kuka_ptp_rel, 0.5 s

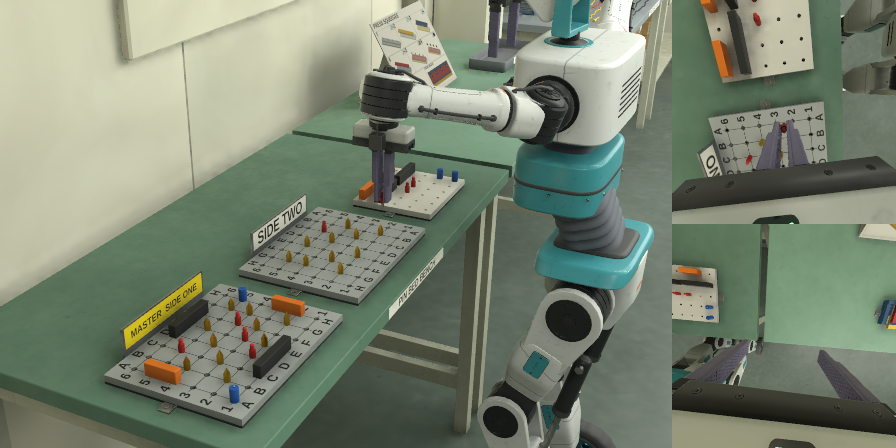R joints -17 109 43 102 114 -109 26, 360 -423 278, 0 0 -100, 0 -100 0, 128. L joints 109 48 -112 118 -82 77 -20, 398 194 71, 0 -1 -100, -100 -5 0, 10. Torso joints 372. Base. Camera -422 1834 856, 45 -79 -42, -87 -50 -1

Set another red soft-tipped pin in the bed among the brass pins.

R: PTP_REL {A1 0.01, A2 0.10, A3 0.03, A4 -0.13, A5 0.07, A6 -0.06, A7 -0.05}
L: PTP_REL {A1 2.70, A2 19.17, A3 -2.68, A4 3.71, A5 -3.03, A6 4.33, A7 -14.32}
L: GRIP(0.0)
SET_torso({t1 -0.8})
